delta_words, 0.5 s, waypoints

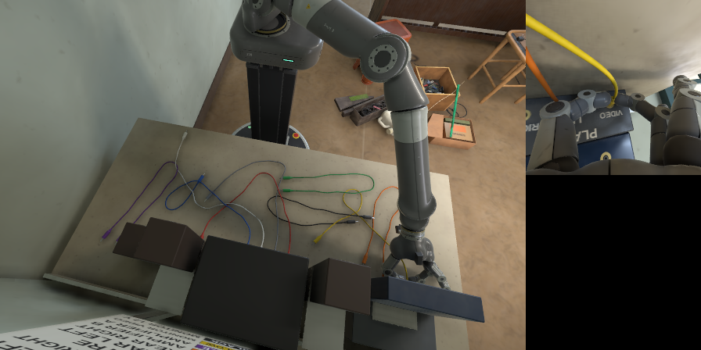R 457 842 27, 11 70 -70, 98 -20 -4, 3, tips 0 -16 158, 30 105 172, 0 11 159, -30 97 175. Base. Camera 863, 0 90 43, 100 0 0

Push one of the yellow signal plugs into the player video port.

R left 2 up 2 near 11 tipaway 0 close 3t500515491i500491504m500479487r500497501 B500500500
